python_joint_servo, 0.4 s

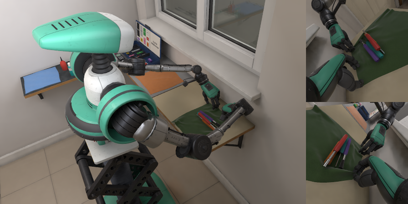R joints 46 17 -32 60 67 -69 -76, 587 -100 15, 17 2 -99, 10 99 4, 0, tips 16 44 122, 23 56 124, 6 55 123, -10 43 56, -22 42 51. L joints 57 20 -58 59 83 -57 -68, 584 48 19, 16 -2 -99, -9 100 -4, 40, tips 15 -19 124, 24 -74 125, 6 -74 125, -10 -40 66, -21 -39 60. Torso joints 276. Base. Camera -101 -771 956, 29 71 -65, 88 -45 -10
right.servo_j([0.800, 0.296, -0.563, 1.045, 1.166, -1.202, -1.333])
right.gripper.move(0.000)
right.move_thumb(0.016, 0.044, 0.122)
right.move_index(0.023, 0.056, 0.124)
right.move_middle(0.006, 0.055, 0.123)
right.move_ring(-0.010, 0.043, 0.056)
right.move_little(-0.022, 0.042, 0.051)
left.servo_j([0.987, 0.358, -1.010, 1.030, 1.450, -0.995, -1.195])
left.gripper.move(0.040)
left.move_thumb(0.015, -0.019, 0.124)
left.move_index(0.024, -0.074, 0.125)
left.move_middle(0.006, -0.074, 0.125)
left.move_ring(-0.010, -0.040, 0.066)
left.move_little(-0.021, -0.039, 0.060)
torso.move(0.276)
base.move(0.000, 0.000, 0.000)

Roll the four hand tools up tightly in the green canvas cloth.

right.servo_j([0.801, 0.293, -0.564, 1.036, 1.166, -1.199, -1.338])
right.move_thumb(0.017, 0.053, 0.118)
right.move_index(0.022, 0.051, 0.122)
right.move_middle(0.006, 0.051, 0.122)
right.move_ring(-0.010, 0.042, 0.056)
right.move_little(-0.021, 0.042, 0.051)
left.servo_j([0.986, 0.342, -1.007, 0.995, 1.460, -0.997, -1.234])
left.gripper.move(0.039)
left.move_thumb(0.015, -0.020, 0.124)
left.move_index(0.024, -0.073, 0.125)
left.move_middle(0.006, -0.073, 0.125)
left.move_little(-0.021, -0.039, 0.059)
